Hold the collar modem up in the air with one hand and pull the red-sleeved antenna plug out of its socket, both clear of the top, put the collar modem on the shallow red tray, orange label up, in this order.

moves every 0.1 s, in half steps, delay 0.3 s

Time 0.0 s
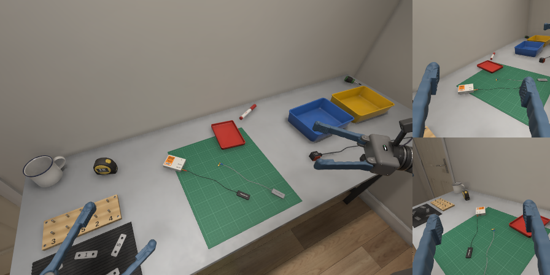C547 R574601341405509530530498595124e651642254 L461600287541507591588524459124e482643177

hold
Le488488478
Le470466445
Le450442414
Le440424401
Le433412401
Le433404409
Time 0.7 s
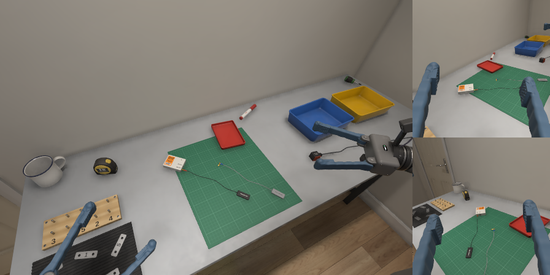C547 R574601341405509530530498595124e651642254 L461600287541507591588524459124e478639171

Le433398418
Le432394428
Le438400442
hold
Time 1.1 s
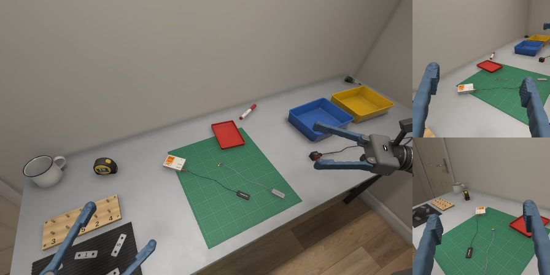C547 R574601341405509530530498595124e651642254 L461600287541507591588524459124e468625157

hold
Le492484493
hold
hold
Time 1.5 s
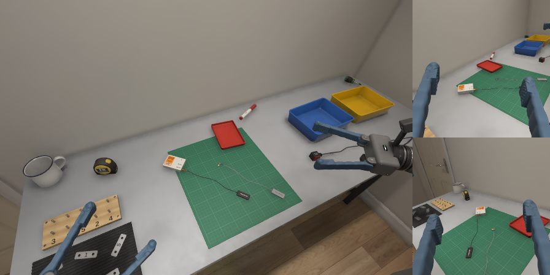C547 R574601341405509530530498595124e651642254 L461600287541507591588524459124e460612150

hold
hold
R479506506499500498460 L502498513512490493460
R454516514497500495460 L503498532525478486460
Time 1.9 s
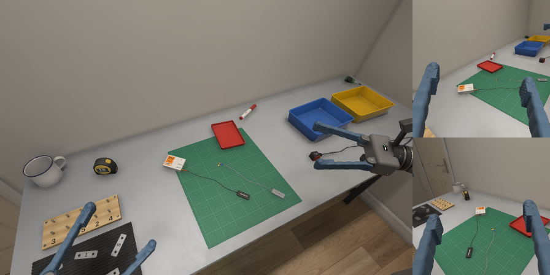C547 R574601341405509531530498595124e651642254 L461600287541507591588524459124e459611149

R416528523497500491460 L508500565541460473460
R386536527496500486500e465518569 L510502593550448465500
R366542529495500482460e454520584 L517506613543444461500
R357546531494500479480e443520594 L519512620529448465500
R357548533494502479500e433518599 L518510601512462472500
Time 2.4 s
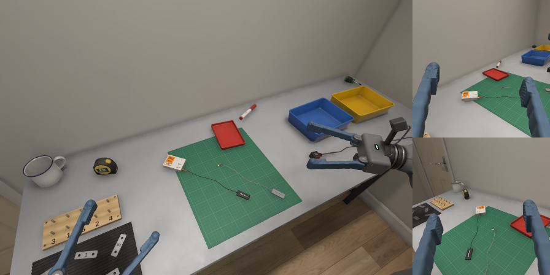C547 R564605344405513530530498595098e649644260 L462600294525487596596519478124e473626155

R355548532492502477500e424514601 L515508575504476480460e383482534
R355548532492502477500e414510600 L511508553496484486460e314438522
R355550532493500475500e406504599 L507516548489486488460
R357552533491500474500 L506526552479486487469
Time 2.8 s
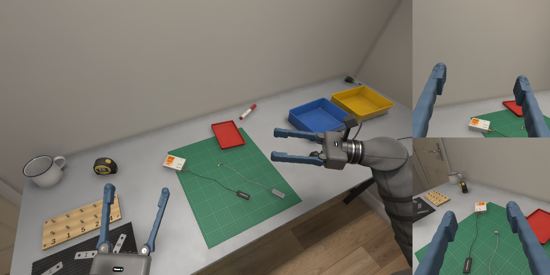C547 R544611348407522530530498595078e639647274 L464602310500473596600505502079e479638168

R357554533491500472500 L503534559471486485500
R357554533491500472500e419470618 L504536566465486485500
R357554533491500472500e458436656 L502540570458488486500
R359558533490502470500e478404687 L502540570453490484500
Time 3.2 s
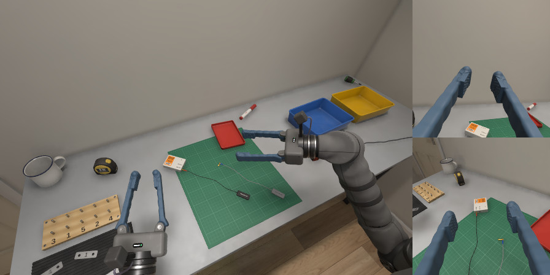C547 R522619353411535528530499595078e624647290 L466603319490477597600497509030e453629176

R365564535489502467500e466386686 L503542568449490483500
R370570537489502466500e429388656 L508542559443492481500
R375574536488502463500e394398619 L512546550439494482500
R380580533487502459500e374396596 L512550545435494481500
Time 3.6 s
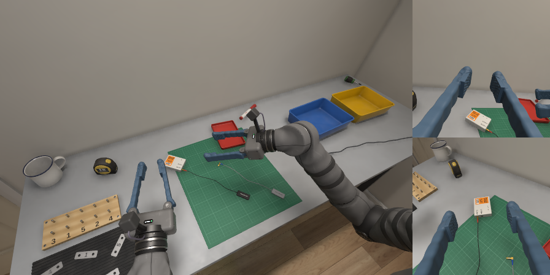C547 R499627358417549526529499596078e617636315 L466608329482498598598492518030e442627194

R387584529486502456500e365388581 L510554545433496480500
R414574525487502461500e387396565 L506552542441496482500
R444558519490502470500e416414546 L504546537452498486500
R474534511493502481500 L504532522469500491500
